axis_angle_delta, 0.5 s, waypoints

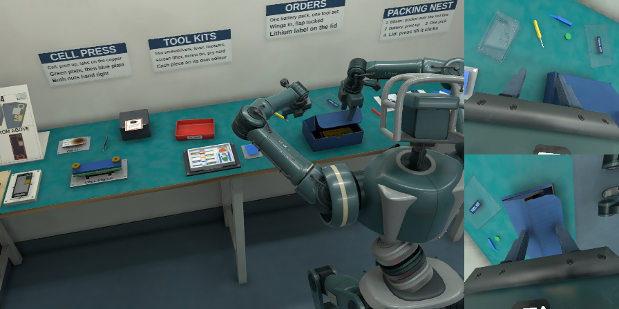R 512 -21 148, 17 -1 -98, -98 0 -17, 51. L 585 165 126, 55 -13 -82, -1 -99 15, 56. Base. Camera -745 609 1119, 75 -11 -65, -18 -98 -5

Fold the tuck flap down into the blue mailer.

right position: -0.1 0.0 -0.3
left position: 4.2 -4.4 -1.6; rotation: -0.21 0.96 -0.19 21.3; gripper: 8.0
base: 0.0 0.0 0.0
